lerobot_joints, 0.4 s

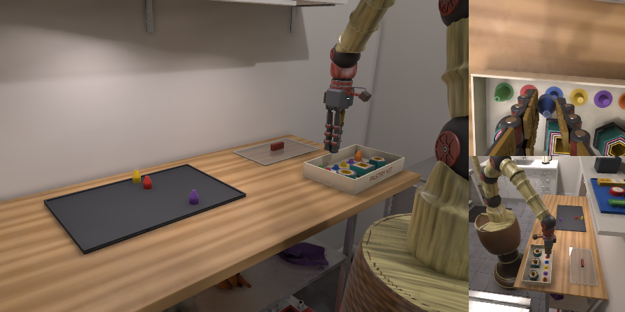R joints 59 20 29 81 1 50 -45, 348 -528 93, 0 1 -100, -26 -97 -1, 22. Torso joints 249. Base. Camera 136 634 446, 41 -85 -33, -90 -45 2
{"j1.pos": 59.2, "j2.pos": 19.6, "j3.pos": 29.2, "j4.pos": 81.3, "j5.pos": 0.7, "j6.pos": 50.1, "j7.pos": -44.8, "grip.pos": 17, "t1.pos": 249.2, "forward.pos": 0.0, "left.pos": 0.0, "turn_left.pos": 0.0}

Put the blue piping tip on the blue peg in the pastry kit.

{"j1.pos": 60.6, "j2.pos": 20.1, "j3.pos": 29.6, "j4.pos": 81.3, "j5.pos": 0.3, "j6.pos": 49.1, "j7.pos": -45.9, "grip.pos": 9, "t1.pos": 249.2, "forward.pos": -0.1, "left.pos": -0.2, "turn_left.pos": 0.0}
